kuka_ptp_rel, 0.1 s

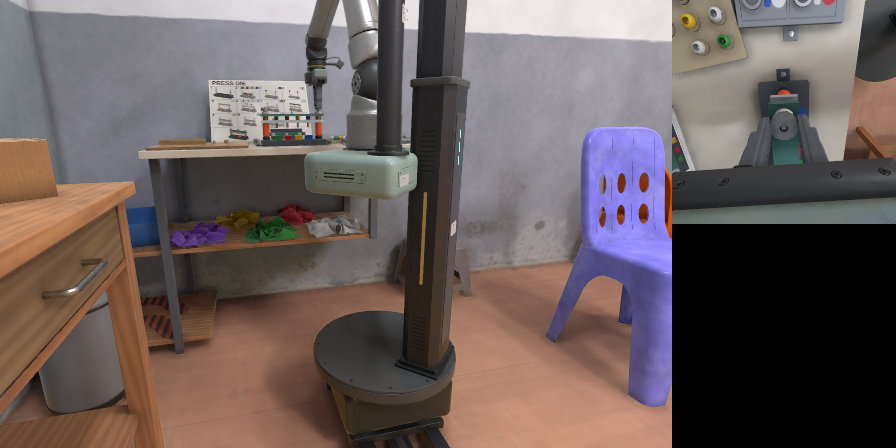R joints 35 19 -4 102 1 59 -87, 421 -303 944, 0 0 -100, -74 67 0, 27. Torso joints 421. Base. Camera -402 906 876, 51 -82 -26, -85 -52 -1

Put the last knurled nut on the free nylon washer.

PTP_REL {A1 -1.66, A2 -0.12, A3 -1.98, A4 0.27, A5 0.69, A6 -0.38, A7 10.98}
GRIP(0.0)
